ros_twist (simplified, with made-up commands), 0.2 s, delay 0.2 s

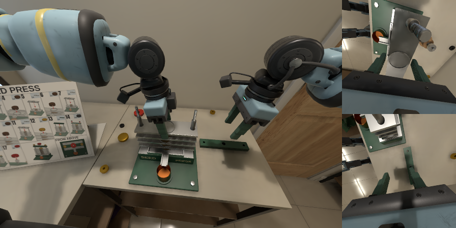R 455 -164 178, 0 16 -99, 100 -1 0, 54. L 447 45 174, 0 -17 -99, 100 -1 0, 68. Base. Head 5 42. Camera 200 7 450, 74 7 -67, 9 -100 0

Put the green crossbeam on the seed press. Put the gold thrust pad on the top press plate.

right_twist: {linear: {x: 0.073, y: -0.052, z: -0.192}, angular: {x: -0.26, y: -0.01, z: 0.00}}
right_gripper: {position: 0.054}
left_twist: {linear: {x: 0.015, y: 0.056, z: 0.134}, angular: {x: 0.05, y: 0.01, z: -0.06}}
left_gripper: {position: 0.064}
cmd_vel: {linear: {x: 0.000, y: 0.000}, angular: {z: 0.00}}
head: {pan: 0.00, tilt: 0.00}
